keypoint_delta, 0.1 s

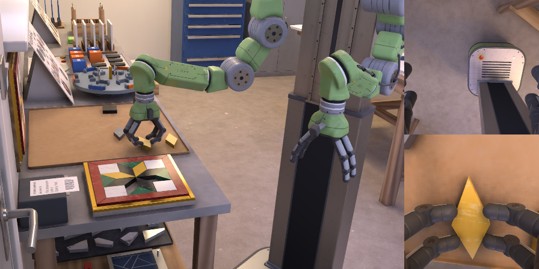R -158 663 1437, 0 100 0, 87 0 49, 24, tips 19 -21 131, 18 19 131, -18 19 131, -18 -20 131. L 335 545 1093, 0 100 0, -76 0 65, 126, tips 18 74 147, 18 -74 147, -18 -74 147, -18 74 147. Base. Camera 682, 2 40 92, 100 -5 0

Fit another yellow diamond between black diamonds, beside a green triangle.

R501479495513501508486501493t500505497i500490496m500490495r500511494 L500500500500500500500500500 B500500500
